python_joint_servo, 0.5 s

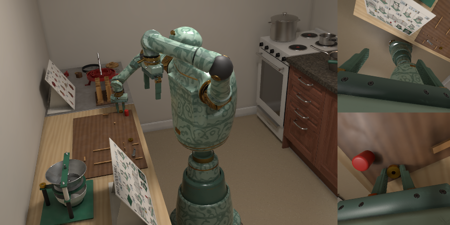R joints 58 88 -97 71 -89 56 -101, 273 -663 23, 0 0 -100, 89 -45 0, 29. L joints 163 43 -120 102 -87 125 -173, 356 233 545, 7 0 -100, 0 -100 0, 110. Torso joints 386. Base. Camera 824 1525 1168, -34 -82 -47, -91 41 -6
right.servo_j([1.010, 1.529, -1.700, 1.235, -1.550, 0.985, -1.764])
right.gripper.move(0.029)
left.servo_j([2.848, 0.755, -2.091, 1.785, -1.524, 2.173, -3.012])
left.gripper.move(0.110)
torso.move(0.386)
base.move(0.000, 0.000, 0.000)

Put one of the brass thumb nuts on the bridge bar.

right.servo_j([1.132, 1.653, -1.458, 1.389, -1.846, 1.393, -1.753])
right.gripper.move(0.019)
left.servo_j([2.847, 0.754, -2.092, 1.783, -1.524, 2.173, -3.012])
